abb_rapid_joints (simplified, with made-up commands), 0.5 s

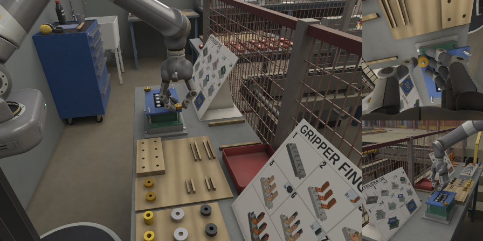R joints -46 48 -58 101 28 70 158, 613 38 993, 0 0 -100, -89 46 0, 23, tips 0 -23 176, 30 16 176, 0 23 178, -30 18 176. Torso joints 816. Base. Camera 341 -744 1427, 29 80 -53, 93 -36 -4
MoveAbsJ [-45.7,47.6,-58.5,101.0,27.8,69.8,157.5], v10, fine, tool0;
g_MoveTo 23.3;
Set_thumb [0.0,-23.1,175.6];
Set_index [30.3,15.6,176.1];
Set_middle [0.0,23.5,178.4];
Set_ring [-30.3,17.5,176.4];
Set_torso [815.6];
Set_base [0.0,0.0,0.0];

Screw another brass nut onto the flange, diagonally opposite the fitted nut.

MoveAbsJ [-40.7,42.6,-49.9,101.2,21.6,64.7,130.2], v80, fine, tool0;
g_MoveTo 31.1;
Set_thumb [0.0,-27.3,176.0];
Set_index [30.3,19.8,176.1];
Set_middle [0.0,28.1,178.6];
Set_ring [-30.3,21.7,176.4];
Set_base [0.1,0.0,0.0];
